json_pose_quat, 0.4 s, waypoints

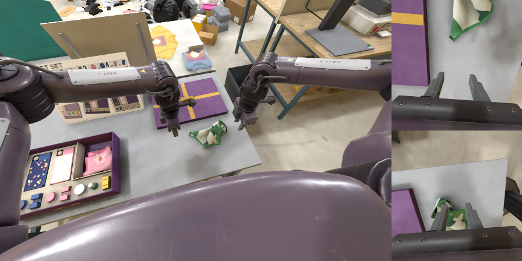R 418 -293 132, 0 0 -100, -100 1 0, 34. L 468 -8 124, 0 0 -100, -100 -1 0, 50. Base. Head -14 60. Camera 121 -19 694, 48 -12 -87, -24 -97 0
{"right": {"position": [0.418, -0.293, 0.132], "rotation": [0.000, -0.705, 0.709, -0.002], "gripper": 0.034}, "left": {"position": [0.468, -0.008, 0.124], "rotation": [0.000, 0.711, -0.704, -0.001], "gripper": 0.050}, "base": [0.000, 0.000, 0.000], "head": [-0.246, 1.048]}

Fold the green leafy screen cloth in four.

{"right": {"position": [0.417, -0.216, 0.099], "rotation": [0.014, -0.702, 0.712, -0.014], "gripper": 0.037}, "left": {"position": [0.481, -0.079, 0.082], "rotation": [0.000, 0.714, -0.701, -0.002], "gripper": 0.053}}
